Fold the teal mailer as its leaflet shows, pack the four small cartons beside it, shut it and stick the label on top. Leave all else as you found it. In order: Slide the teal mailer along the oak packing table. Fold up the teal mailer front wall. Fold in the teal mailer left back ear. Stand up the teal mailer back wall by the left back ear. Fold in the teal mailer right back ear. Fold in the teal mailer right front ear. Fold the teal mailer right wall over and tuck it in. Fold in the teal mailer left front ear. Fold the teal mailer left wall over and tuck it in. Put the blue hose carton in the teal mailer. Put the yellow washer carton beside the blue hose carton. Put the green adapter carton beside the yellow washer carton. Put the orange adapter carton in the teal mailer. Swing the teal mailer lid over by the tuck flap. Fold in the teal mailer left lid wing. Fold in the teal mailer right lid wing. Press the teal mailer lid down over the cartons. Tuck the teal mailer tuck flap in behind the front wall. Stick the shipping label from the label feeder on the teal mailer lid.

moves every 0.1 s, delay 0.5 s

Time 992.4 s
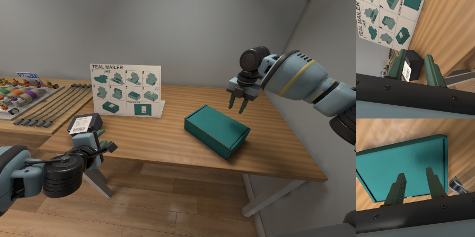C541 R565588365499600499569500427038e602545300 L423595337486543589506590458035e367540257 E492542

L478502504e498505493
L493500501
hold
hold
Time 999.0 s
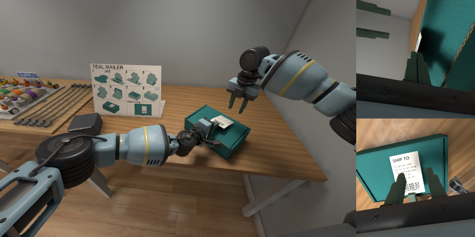C541 R565587365499600499568500427038e603545300 L544600357572521566485598486000e436565292 E492542

R497527502
R500521500
R500515500 L500500500500500500510
R500507500 L500498500
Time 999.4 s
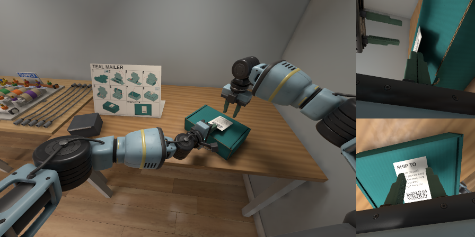C541 R561600369500600500567500426038e597551302 L541602355572521566485598486000e433567291 E492542

L500496500
L499497499
L496499496e495494502
L490500492
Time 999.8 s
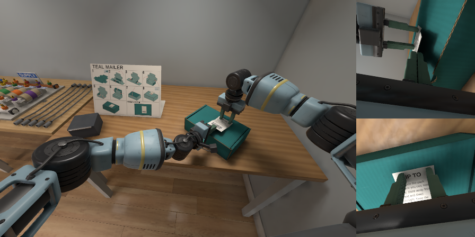C541 R560608370500600500567500426038e596555302 L541603355572521566485598486007e433567291 E492542

R500505500 L485500488
R498500498e501496500 L483500485
R495494495 L483500485
R488495489499500501500 L484500486
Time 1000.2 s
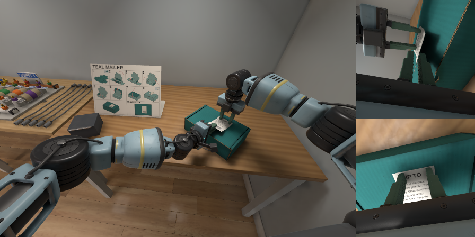C541 R560608370500600501567500426038e596555302 L541601355572521566485598486010e433567292 E492542

R485499485 L487500488
R490506490 L493500493
R497509497
R500508500
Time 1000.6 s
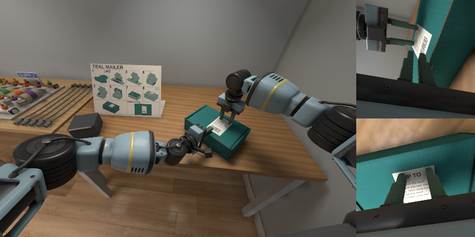C541 R560608369501600500567500426038e596555302 L534601349572521566485598486010e426565291 E492542

R499505500
R498499498
R495494495
R489494490
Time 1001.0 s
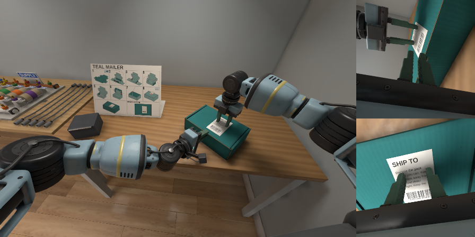C541 R555608365500600500567500426038e598555302 L530601345572521566485598486010e420565290 E492542

R484499485
R489507489
R496510496
R500507500
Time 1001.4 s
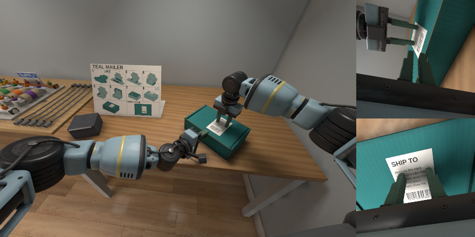C541 R554608364500600500567500426038e598555301 L530601345572521566485598486010e419565290 E492542

R500504500
R498498498
R495493495
R489494490
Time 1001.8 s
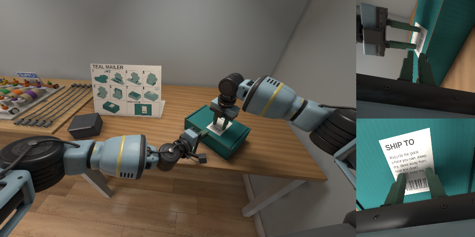C541 R550609360500600500567500426038e598556301 L530601345572521566485598486010e420565290 E492542

R485499486e500498500
R489507490
R496509497
R500508499
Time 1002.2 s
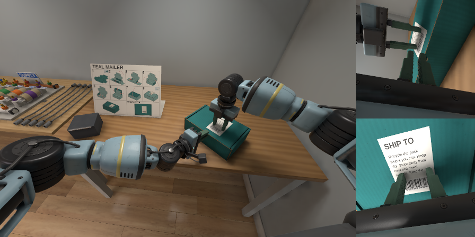C541 R549607359500600500567500426038e598556301 L530601345572521566485598486010e419565290 E492542

hold
hold
hold
R502487499500500500522 L489496491500500500540
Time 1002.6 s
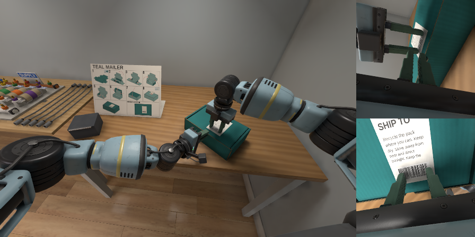C541 R544609355500600500567500426038e598556301 L530601345572521566485598486010e420565290 E492542

R504470496 L477489485500500500540
R509458491 L472478493500500500540
R514460485 L475471504500500500533e477471498
R515467485 L481470511
R512477488499500500500 L487476512
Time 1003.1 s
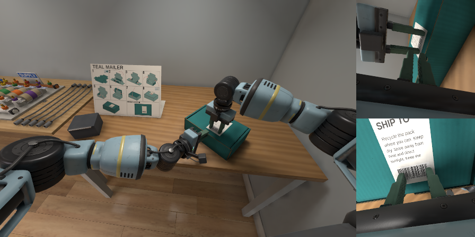C541 R544607355500600500567500426046e598556301 L528601343572521566485598486012e417565290 E492542

R507488493 L493487508
hold
L500500501
hold
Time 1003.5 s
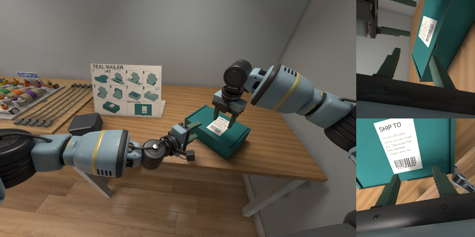C541 R549591350500600501567501426060e604549299 L517590344572520566485598486060e407554289 E492542

hold
hold
R499500500
hold
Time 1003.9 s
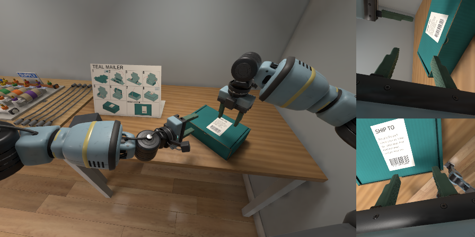C541 R551588348500600500567500426060e606548297 L516586346572521566485598486060e406551288 E492542

hold
R500499500
hold
hold
hold
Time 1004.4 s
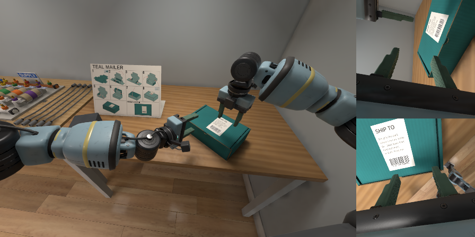C541 R551588348500600500567500426060e606548298 L516586346572521566485598486060e406551288 E492542

hold
hold
hold
hold
hold
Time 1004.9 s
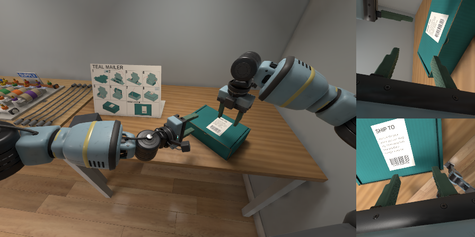C541 R551587348500600500567500426060e606548298 L516586346572521566485598486060e406552288 E492542

hold
hold
hold
hold
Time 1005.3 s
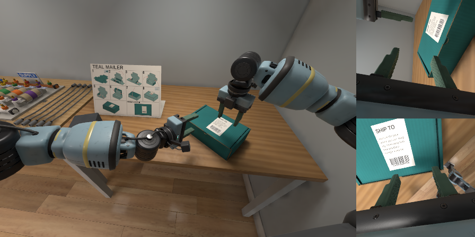C541 R551587348500600500567500426060e606548298 L516586346572521566485598486060e406552288 E492542

hold
hold
hold
hold
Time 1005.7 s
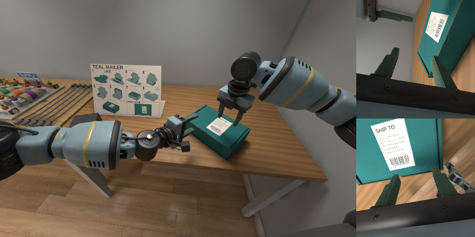C541 R551587348500600500567500426060e606548298 L516586346572521566485598486060e406552288 E492542

done
